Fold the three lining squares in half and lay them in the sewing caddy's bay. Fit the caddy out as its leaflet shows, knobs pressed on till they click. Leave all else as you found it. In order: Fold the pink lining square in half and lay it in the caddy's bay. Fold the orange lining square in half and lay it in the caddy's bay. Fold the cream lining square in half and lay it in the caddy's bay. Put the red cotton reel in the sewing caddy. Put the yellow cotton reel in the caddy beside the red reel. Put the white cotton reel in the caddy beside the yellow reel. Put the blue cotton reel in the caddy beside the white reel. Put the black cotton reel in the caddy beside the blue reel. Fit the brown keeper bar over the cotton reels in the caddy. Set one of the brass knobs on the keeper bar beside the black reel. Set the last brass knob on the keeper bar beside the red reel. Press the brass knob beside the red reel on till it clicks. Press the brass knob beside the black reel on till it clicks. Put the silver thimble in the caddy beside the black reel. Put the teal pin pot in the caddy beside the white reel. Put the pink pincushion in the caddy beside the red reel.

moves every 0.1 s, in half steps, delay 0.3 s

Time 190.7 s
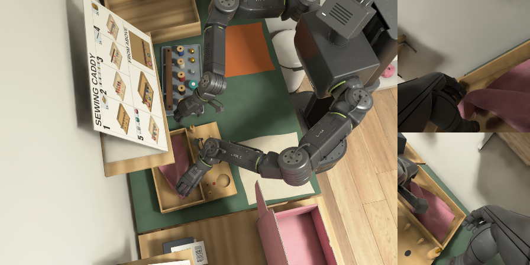C569 R478829389498600499407497464059t513504605i517575606m503575605r489576602l477577591e511780474 L472856333476594476566534567045t513487605i518429606m503430605r490431602l477430592e562790331

Li500501500m500501500
L500498502t500494499i500504499m500502499l500502500
Lt500501500i500500499m500501500
Lt500496500i500502500m500502500r500503500l500503500
L502498500t500500501i500502500l500502500
Lt500498500i500501501m499500500r500504500l500504500
L500496500t500494499i500504500m500502500r500503500l500503500
Lt500495499i500504500m500505500r500505500l500504500
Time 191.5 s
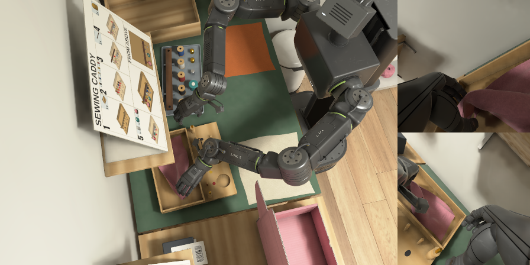C569 R477829389498600499407497464059t513504605i517575606m503575605r489576602l477577591e511780474 L472856333476594476566534567037t513484605i518434605m504434605r490436603l477434592e561790332

L500494500t500497500i500505500l500504500
L500494500t500497500i500505500m500505500r500505500l500505500
Li500505500m500505500
L500496500t500497500i500505500m500505500r500505500l500505500
L500496502t500497500i500505500m500505500
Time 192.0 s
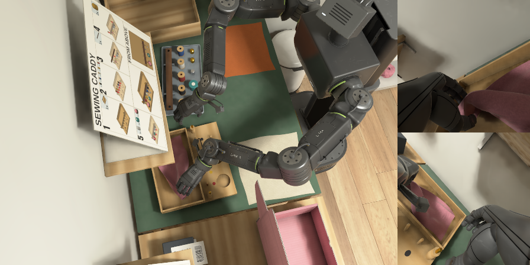C569 R477829389498600499407497464059t513504605i517575606m503575605r489576602l477577591e511780474 L471855333476594476566534567027t513479604i518440605m503440605r490442603l476440592e562790332

L500496502t500497500i500505500m500505500r500505500l500505500
L500494502t500497500i500505500m500505500
L500494500t500497500i500505500m500505500r500505500l501505500
L500494500t500496500i500505500m500505500
L500496500t500496500i500505500m500505500r500505500l500505500
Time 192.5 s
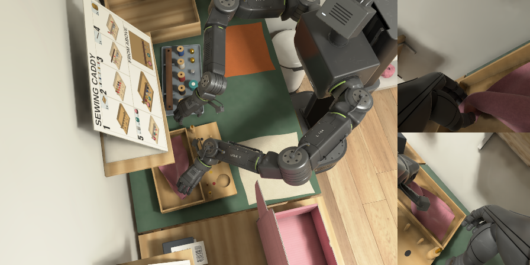C569 R478829389498600499407497464059t513504605i517575606m503575605r489576602l477577591e511780474 L471855332476594476566534567015t513475604i518447605m503447605r490448603l476446592e561790332

L500496500t500496500i500505500m500505500r500506500l500506500
L500496502t500496500i500506500m500505500r500506500l500506500
L500496502t500496500i500506500m500505500r500506499l500506500
Lt500496500i500506499m500505500r500506499l500506500
Lt500495500i500506498m500506500
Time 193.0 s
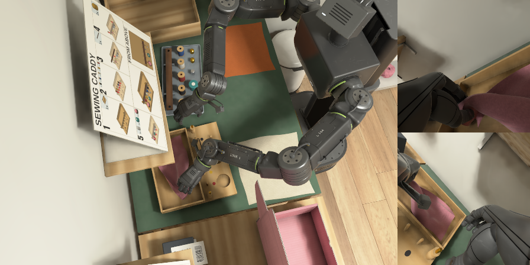C569 R478829389498600499407497464059t513504605i517575606m503575605r489576602l477577591e511780474 L471854332476594476566534567003t513470604i518455606m503455605r490456603l477454592e561790332

Lt500496500i500504499m500504500
Lt500492498i499506498m500503498
Lt501486495i499509496m501504497
Lt501483494i498511496m501505497
Lt501483494
hold
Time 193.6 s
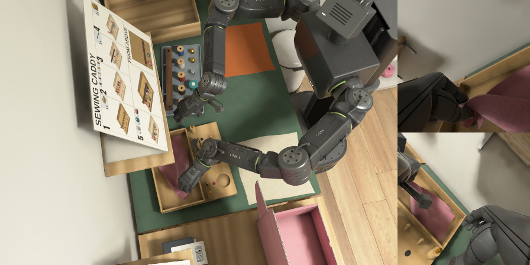C569 R478829389498600499407497464059t513504605i517575606m503575605r489576602l477577591e511780474 L470854332476594476566534567000t513469605i519457606m503459606r490462602l477460592e561790332

hold
L502494500
L500490500
L500482502
L498476502
L494470501
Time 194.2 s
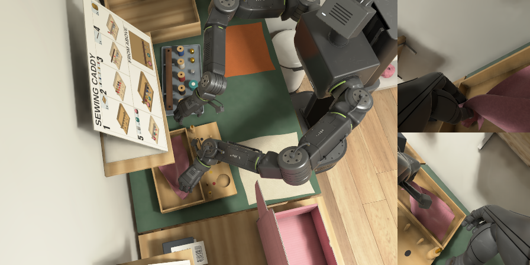C569 R478829389498600499407497464059t513504605i517575606m503575605r489576602l477577591e511780474 L470854332476594476566534567000t512469605i516457606m504459606r490462602l477460592e561790332

L492468498
L490468498
L488468498
L486470497
L484472497
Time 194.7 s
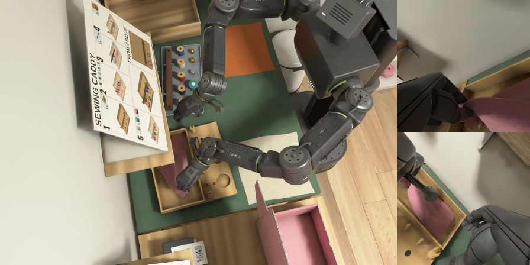C569 R478829389498600499407497464059t513504605i517575606m503575605r489576602l477577591e511780474 L469848332476594476566534567000t512469605i516457606m504459606r490462602l477460592e562787332

L482474496500502500500
L481476494e489492514
L477480493500504500500
L475482493
L475484493500504500500
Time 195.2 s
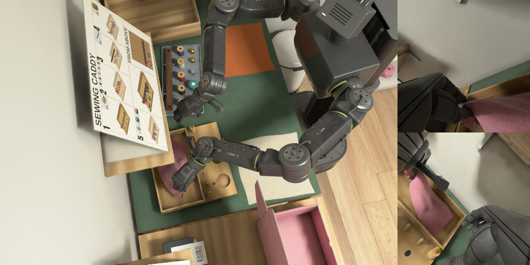C569 R478829389498600499407497464059t513504605i517575606m503575605r489576602l477577591e511780474 L465843331476594476567534566000t512469605i516457606m504459606r490462602l477460592e561786333

L477486493
L483490494
L486492497
L492494498500502502500
hold
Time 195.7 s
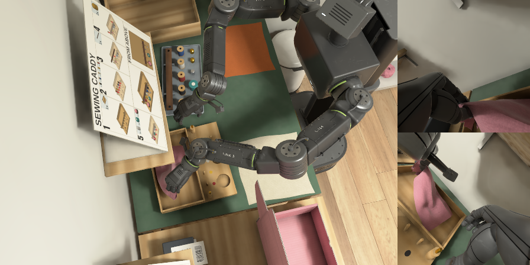C569 R477829389498600499407497464059t513504605i517575606m503575605r489576602l477577591e511780474 L460840329476594477568534565000t512469605i516457606m504459606r490462602l477460592e558786336

hold
hold
L508500502
L512502500500498498500
L520504500
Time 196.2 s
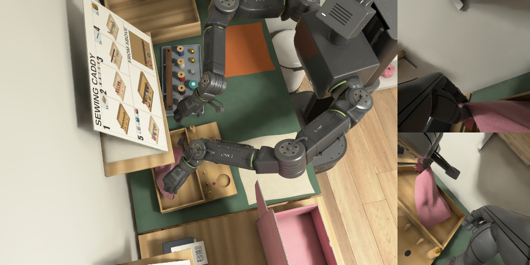C569 R478829389498600499407497464059t513504605i517575606m503575605r489576602l477577591e511780474 L458840328475594477569534564000t512469605i516457606m504459606r490462602l477460592e558786336

L527506499501496496500
L531508500503496496500
L531508500503496496500
L527506499
L520504500500496498500
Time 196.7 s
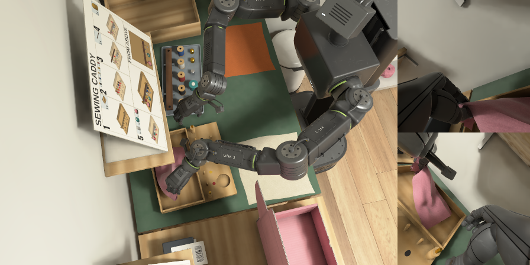C569 R478829389498600499407497464059t513504605i517575606m503575605r489576602l477577591e511780474 L462841328477595477568533566000t512469605i516457606m504459606r490462602l477460592e560786334

L514502503500498498500
L508500502e497496504
hold
hold
hold
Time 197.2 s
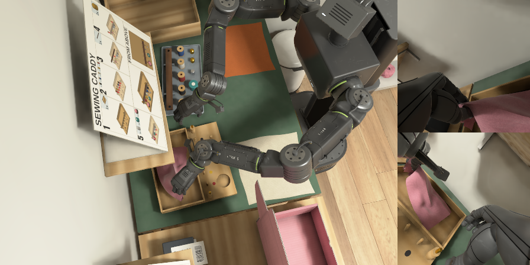C569 R477829389498600499407497464059t513504605i517575606m503575605r489576602l477577591e511780474 L466842328478595478567531567000t512469605i516457606m504459606r490462602l477460592e562785332

hold
L502496502t501488496i501508497m500501499r499496501l499497501
Lt500505500i502489502m499485502r498481504l496485503
L502494502t500526501i502472502m499467501r498468503l497468500
Lt500533499i501463499m500465499r499466500l502468498
Lr501478498l503477496
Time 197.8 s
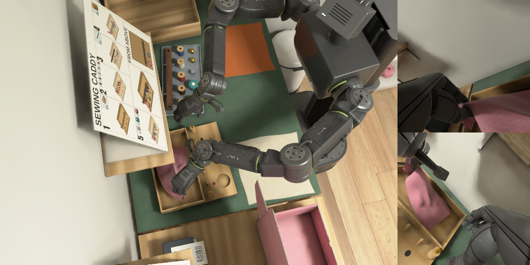C569 R478829389498600499407497464059t513504605i517575606m503575605r489576602l477577591e511780474 L466842328479595478567531567001t512469605i517456606m504456606r489456603l475456594e562785333

L502496502t500514498m500488498r502488497
L502494502m500495499r502493498l501492497
Ll501495498
hold
L504496501r500499500
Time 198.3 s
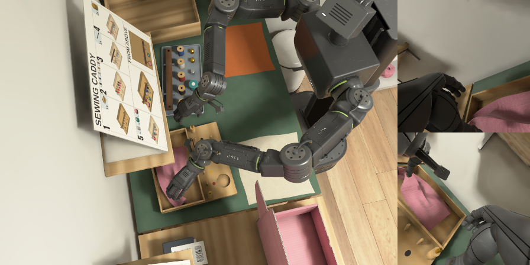C569 R478829389498600499407497464059t513504605i517575606m503575605r489576602l477577591e511780474 L466842328479595478567531567069t512502605i518420605m503420606r489422603l476422591e562784333

L504494501
hold
L502494502
hold
hold
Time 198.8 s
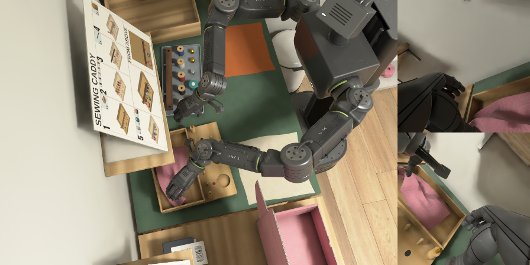C569 R478829389498600499407497464059t513504605i517575606m503575605r489576602l477577591e511780474 L466841328479595478567531567071t512502605i518419605m503419605r490419602l476419589e562784332

L502496502
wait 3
L505492505t500498500i500504500m500503500r500502500l500502501
L511486508502500498500i499503500m500501500r500504500l500503501
L518476514505500497500t500493501i499505501m500502500
L523470519507500495500t500497500i500502500m500503500
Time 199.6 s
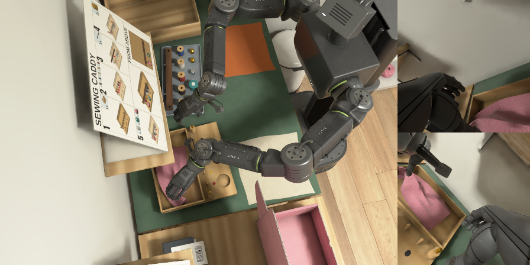C569 R478829389498600499407497464059t513504605i517575606m503575605r489576602l477577591e511780474 L466840328479595478567531567070t512502605i518420605m503420605r490419602l476419589e562784332

L530464524510500492500t500497500i500503500m500501500
L538462526510504490500t500502499i501500500m500502500
R502500502 L543462527511508488500t500499500i500501500
L549464528511512488500t500501500i500499500l501502501e532472482
L552466527511512486500
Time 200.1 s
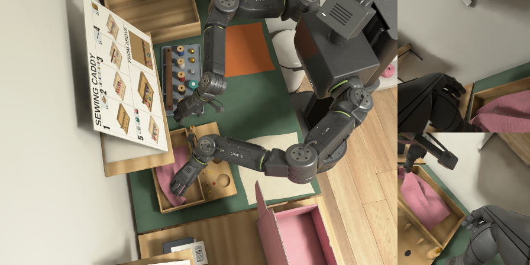C569 R477829389498600499407497464059t513504605i517575606m503575605r489576602l477577591e511780474 L471835332482597483569525568061t513497605i518425605m503422605r490423602l476422590e565780330

L554470527511512486500l500501500
L552476525511512488500l500499500
L549480522510512490500
L540486516508510491500
L530490512506506493500
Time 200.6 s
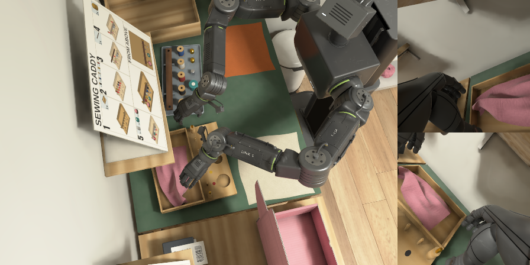C569 R478829389498600499407497464059t513504605i517575606m503575605r489576602l477577591e511780474 L482828337490599491576513564062t512498605i518424605m503423605r490423602l477424591e573775326

L519494508503504495500
hold
hold
hold
R499500496
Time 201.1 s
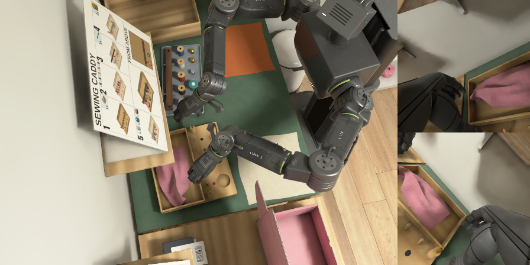C569 R478829389498600499407497464059t513504605i517575606m503575605r489576602l477577591e511780474 L487827339494600496579507560062t512498605i518424605m503423605r490423602l477423591e578774323

R493504486500498502500 L504498501
R487510475500496502500 L504498499
R479516465500494502500 L507498497
R472524456500492500500 L507498497
R469530451500490502500 L507498497
R469536451500488502500 L507498497
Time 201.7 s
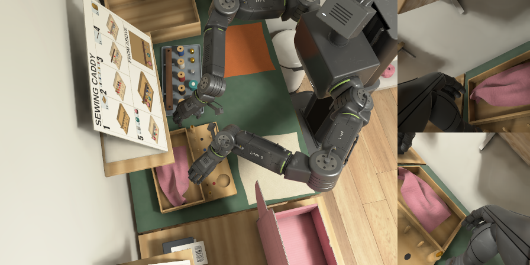C569 R476830386497600499407497462059t513504605i517575606m503575605r489576602l477577591e511781470 L488826339494600496579507560062t512498605i518424605m503423605r490423602l477423591e578774323

R471540453498488502500 L507496497
R472544458498488502500 L509496498
R473546462498488502500 L509496498
R474548466 L507496495
R475552471500494502500e520558453 L507496495
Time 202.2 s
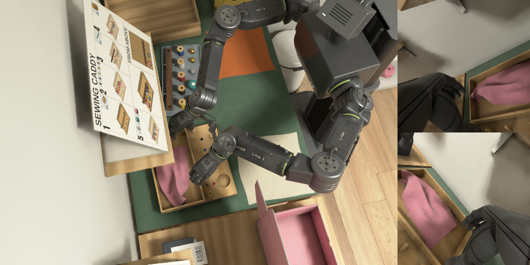C569 R469837376497600499411497455059t513504605i517575606m503575605r489576602l477577591e513789459 L489826338494600496579507560062t512498605i518424605m503423605r490423602l477423591e579774322

R479558473e524566450 L507496497
R480562478e528568451 L509496498
R485562483 L507496497e502496500
R488558487498498502500 L506496499
R491546492 L504496499
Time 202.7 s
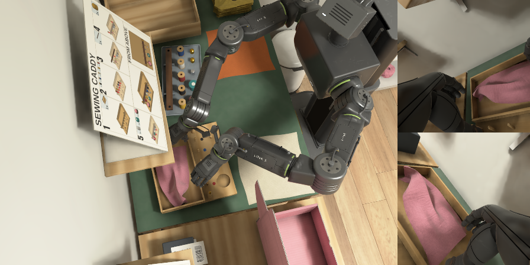C569 R464848368497600498413497451059t513504605i517575606m503575605r489576602l477577591e517800449 L490826337494600496579507560062t512498605i518424605m503423605r490423602l477423591e581775321

R494534499
R498518502 L504498501
R502508502
R502500502500500500500
hold
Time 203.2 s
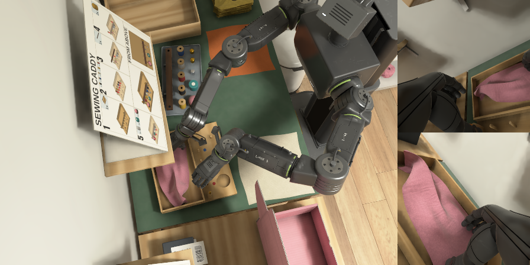C569 R461859366497600498413496450059t513504605i517575606m503575605r489576602l477577591e521806444 L491826336494600496579507560062t512498605i518424605m503423605r490423602l477423591e582774321

hold
R503498505
R503500505
R503502505
R503504505
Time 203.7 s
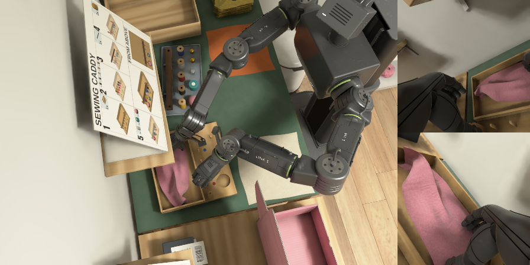C569 R461859366497600498413496450059t513504605i517575606m503575605r489576602l477577591e522806443 L491826336494600496579507560062t512498605i518424605m503423605r490423602l477423591e582774321

R504506503
R504506503
hold
R503504505
R503502505
R503502507
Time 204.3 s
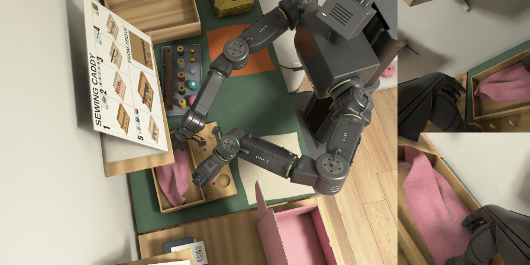C569 R461861366497600498413496450059t513503605i517575606m503575605r489576602l477577591e522807443 L491826336494600496579507560062t512498605i518424605m503423605r490423602l477423591e582774321

R500500508t500499500
R500500512
R499500516
R499500516
R499500516t499499500
R499500516
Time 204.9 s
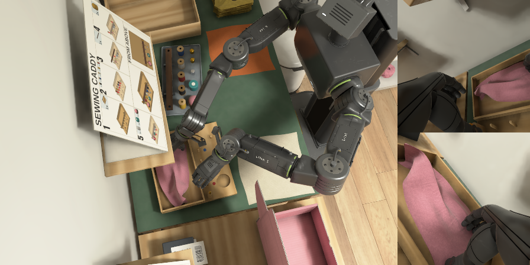C569 R460861366497600498413496450060t513503605i517575606m503575605r489576602l477577591e521807444 L491826336494600496579507560062t512498605i518424605m503423605r490423602l477423591e582774321

R499500516t498500499
R499500514
R499500514
R499500516
R499500514
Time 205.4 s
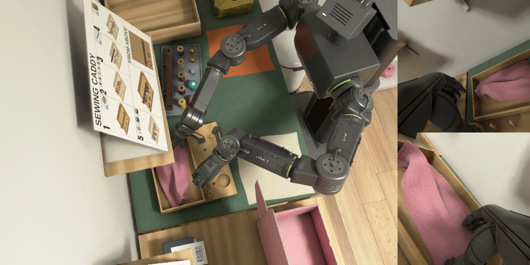C569 R460861369497600498413496450060t513503604i517575606m503575605r489576602l477577591e519807447 L491826336494600496579507560062t512498605i518424605m503423605r490423602l477423591e582774321

R499500516t499500501
R499500516
R499500516
R499500514
R500502512
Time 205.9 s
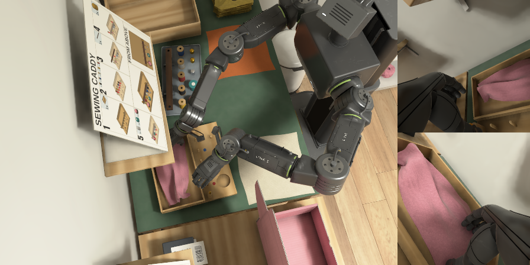C569 R459861371497600498413496450060t512503604i517575606m503575605r489576602l477577591e517806451 L491826336494600496579507560062t512498605i518424605m503423605r490423602l477423591e582774321

hold
hold
hold
hold
Rt500501500 L494502501500498500500t500499500i500501500r500503500l500501501
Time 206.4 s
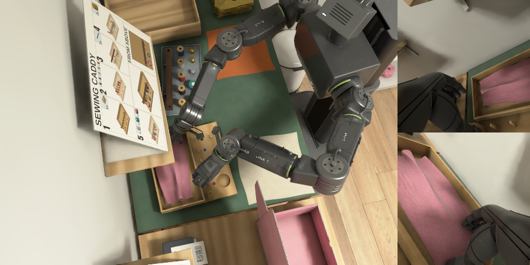C569 R459861373497600498413496450060t512503605i517575606m503575605r489576602l477577591e516806452 L491826336494600496579507560062t512498605i518424605m503423605r490423602l477423591e582774321

L484506499500496500500t500496500i500503500m500501500
L472512496500492498500t500499500i500502500m500502500r500502500
L460520494500490498500t500499500i500502500m500501500r500501500
L451530490500486498500t500494500i500504500m500503500
L443536489500484500500t500500499i500501500m500501500
L441542488500482500500t500495500i500502500m500502500
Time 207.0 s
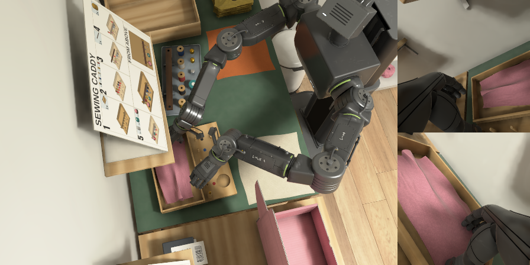C569 R459861373497600498413496450060t513503605i517575606m503575605r489576602l477577591e516806452 L487827335495600496577506563058t513496605i518426605m503425605r490425602l477424591e578775323

Rt499501499 L441544490500482500500t500502500i500498500
L445548491502484500500e438530543
L447550491502486500500
Rt499501500 L447554491500488500500
L449558492500490500500
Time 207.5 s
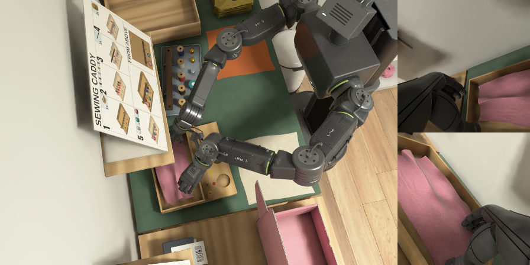C569 R459861373497600498413496450060t513503604i517575606m503575605r489576602l477577591e516806453 L475836332497600497569504572054t512494605i518427605m503427605r490426602l477424591e565780330

R502500502 L455562493500492500500
Rt500501501 L464564495500492500500
L476560497
L488556500
L496544501
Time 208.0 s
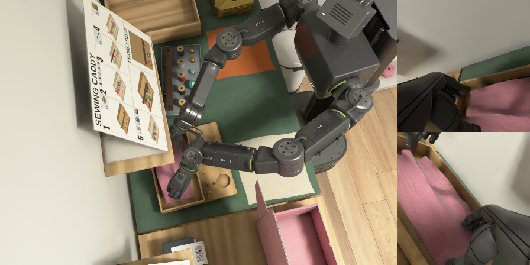C569 R459861373497600498413496450060t512503604i517575606m503575605r489576602l477577591e516806453 L465849330498600498564503577056t512495605i518427605m503427605r490426602l477424591e555789339

L500534502
hold
L502508502
hold
hold
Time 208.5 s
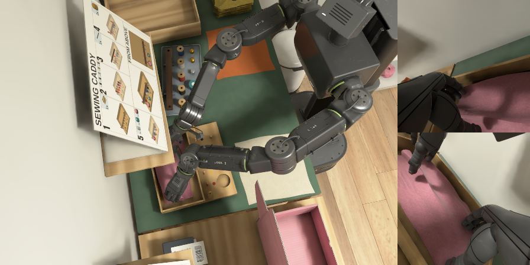C569 R459861373497600498413496450060t513503605i517575606m503575605r489576602l477577591e516806453 L463858330498600497563503578056t512495605i518427605m503427605r490426602l477424591e552795342

hold
L502500502
L502504502
L502508502
L502510502
L502510502
hold
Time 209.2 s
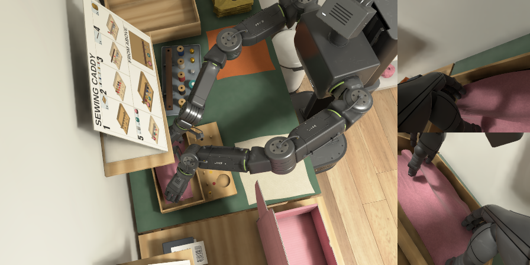C569 R459861373497600498413496450060t513503605i517575606m503575605r489576602l477577591e516806453 L463859330498600497563503578056t512495605i518427605m503427605r490426602l477424591e552796342

L502504502
hold
hold
Rt499500499
Lt500503500i500498500m500498500r500498500l500498500
L504500503
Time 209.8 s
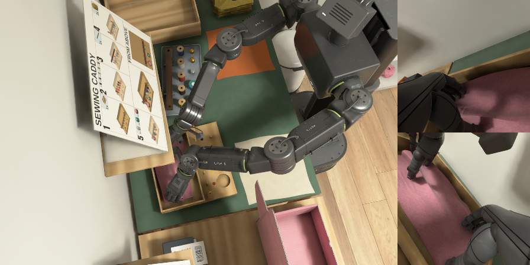C569 R459861374497600498413496450059t513503605i517575606m503575605r489576602l477577591e516806453 L463860330498600498563503578056t512495605i518427605m503427605r490426602l477424591e552797342

Lm500498500
Lt501503500
Rt500501501 L504502501t501505499i500497500m500497500r500498500l499497499
hold
L504500503t500505499i500498500
Lt500503500
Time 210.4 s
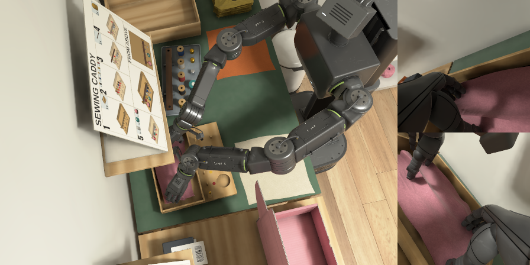C569 R459861373497600498413496450060t512503604i517575606m503575605r489576602l477577591e516806452 L463860330498600498563503578061t513497605i518424605m503424605r490423602l477424591e552797342

L504500503t500504500i500498500m500498500r500498500l500498499
hold
hold
hold
Lt500503500i500498500m500497500r500497500l500496498
L504502503
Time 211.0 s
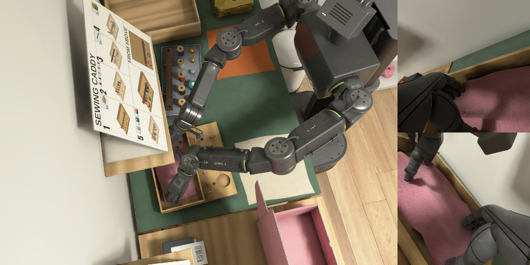C569 R459861373497600498413496450060t513503605i517575606m503575605r489576602l477577591e516806452 L463861330498600497563503578070t513503604i518421605m503421605r490420602l477422590e552797342

Lm500498500r500498500
L504500503
Lt499503500i500498500m500498500r500498500l499496498
L504502503
Ll499496498
L504500503
Lt500502499i500498500m500498500r500498500l499495498
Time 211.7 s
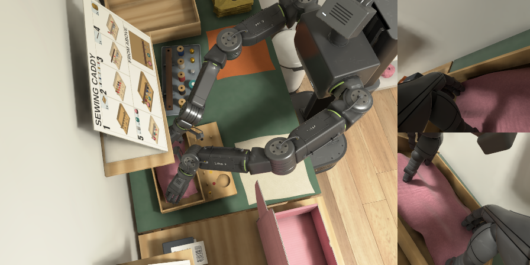C569 R459861373497600498413496450059t513503605i517575606m503575605r489576602l477577591e516806452 L464861330498600498563503578076t512506604i518418605m503417605r490417602l477420590e553796342

hold
L504502501t501504499i500496500m500496500r500496500l499495497
Rt500500499 Ll500497498
L504500503
L504500503
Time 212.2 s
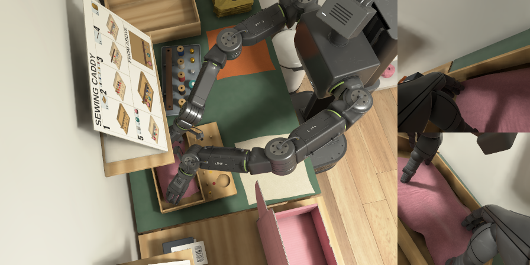C569 R459861373497600498413496450060t513503605i517575606m503575605r489576602l477577591e516806452 L464861330498600498563503578081t512509603i518414605m503415605r490414602l476416588e553796341

hold
Rt500500501 Lt500496501i499500500m500501500r500504500l499500500
Lt500491502i500503500m500502500r500506500l500501501
Lt500484503i500507501m500506500r500506500l500502501
Lt500488503i500505501m500505500r500506500l500502501
Lt500493502i500503500m500504500r500505500l500503501
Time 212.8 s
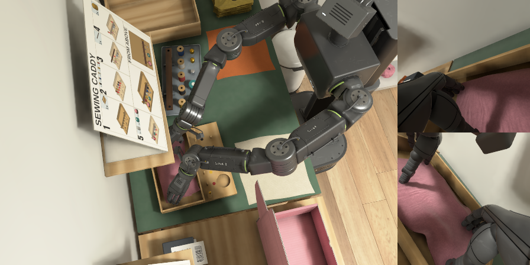C569 R459861373497600498413496450060t513503604i517575606m503575605r489576602l477577591e516806452 L464861330498600498563503578081t513509604i517415606m503413605r490415602l477418589e553796341

Lt500497501l500503501
Lt500499500i500500499r500502500
Lt500500499i500498500
R502498502i500501500m500501500r500501500 L502500502i500498500m500499500l500501501
R502490502t500499500 L502492502t500501500i500498500r500498500l500499500
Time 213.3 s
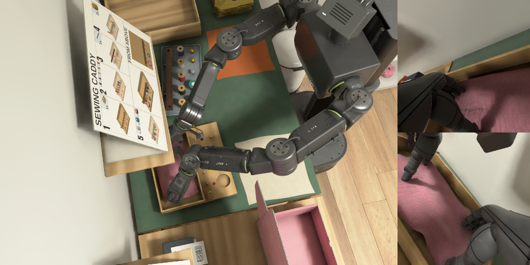C569 R459861374497600498413496450059t513503605i517575606m503575605r489576602l477577591e516806452 L464860330498600498563503578070t512502606i518421606m503419605r490422602l477421590e553796341

R502478502 L502478502t500502500i500497500m500498500r500494500l500496498
R504460503 L502460502t500502500i500496500m500497500r500493500l500494497
R507444506 L505444505500500502500i500498500m500498500
R507432516500500502500 L511432515498504502500l499496498
R511428527500502502500r500498500l500499501 L517428526497510504500t500498500i500501500m500502500r500501500l499499499
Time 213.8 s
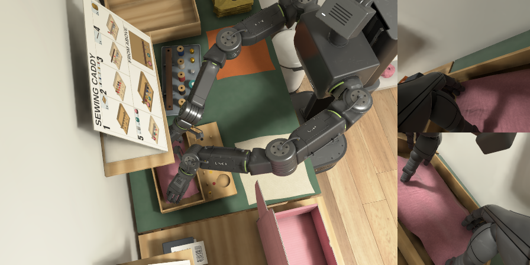C569 R459858373497600498413496450061t513503605i517576606m503576605r489577602l477577591e515805453 L464858330498600497563503578076t512505605i518416606m503417605r490417603l477420590e554795340

R514426544499502504500t500505500i500498500m500498500r500499500l500499500 L524426542497512504500i500502500
R515430558499504504500t500502500r500498500 L527430557497514504500t500497500m500503500r500503500l499500500e522454484
R513440568497504504500t500504500 L530438565498514502500t500501500m501500500l500499500e516452493
R508450573498504502500t500499500i500501500r500500499l500499500 L527450571498514502500t500496501i500501500m500501500r500504500l499500500e511462498
R503462574500504500500t500501500i500499500r500499500 L522462572498516500500t500498500m500503500r500502500e505472503
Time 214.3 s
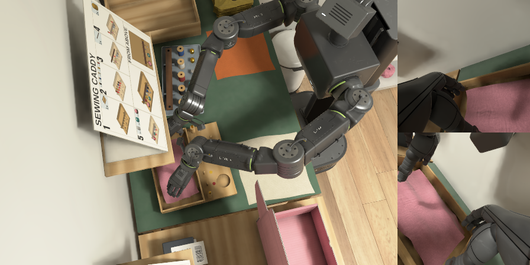C569 R460844379495600498413494451057t513505605i517575606m503575605r489575602l477576591e511796463 L467844336496600496567506574073t512503605i518418606m503418605r490417602l477420590e558786336

R499472573500504500500t500506500i500497500m500498500r500498500l500499501 L516472575500516500500i500503500m500505500r500504500l500502501
R495478575500504498500t500501500i500498500 L511478578500518498500t500499499m500504500
R493480576500504498500t500503500r500498500l500498500 L508480581500518498500t500498499i500503499m500504500r500504500l501502501
R492482578500504498500t500498500i500499500m500499500l500499500 L507482587500518498500t500497500i500502500
R492484582502504498500i500501500r500498500l500498500 L505484589502518498500t500496500i500503500m500504500r500503500l500503501
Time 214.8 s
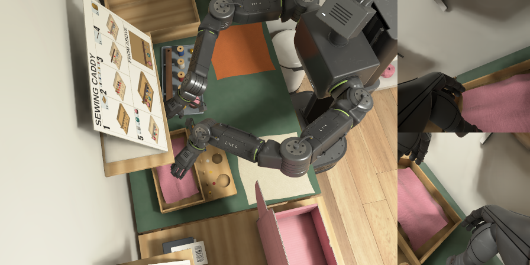C569 R461836394493600497412492454051t513509605i517572606m504573605r489573602l477576592e508791479 L471836350495600495575507566067t512500605i518421606m504422605r490422602l476421590e560780336

R489486584502504498500t500504500i500498500m500499500 L502486590502518498500t500499500i500501500m500501500e477488532
R487488583500504498500t500501500i500498500m500497500r500498500l500498500 L500488592502518500500t500495500i500502500m500501500r500503500l500503501
R487490583500506498500t500503500i500498500m500499500 L498490591500518500500t500498500m500502500
R487492583t500499500i501500500 L496492591500516500500t500496500i500504500m500504500r500503500l500503500
R488494581t500501500i500499500m500499500r500499500l500499500 L494496589500516498500t500497500
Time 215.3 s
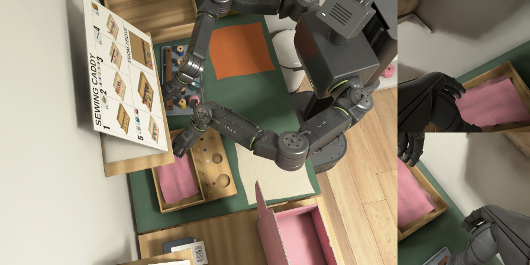C569 R459833410494600497410494456049t513510605i517571606m504572605r490571602l477572592e508789494 L472833369495600497583506555059t513497605i518424606m504425605r490426602l477425592e556777341

R486496581502504498500t500505500i500497500m500498500r500498500 L492498588502514498500t500496500i500503500m500504500r500504500l500503500e470500549
R486498579t500501500m500497500l500499500 L493498586502512498500i500504500
R486500579t500503500m500499500l500499500 L491498586502510500500t500497500m500503500r500503500l500502500
R486500579500502498500t500499500m500498500 L491500584500508500500i500504500
R486500579500504498500m500499500 L489500585500508500500t500497500i500501500
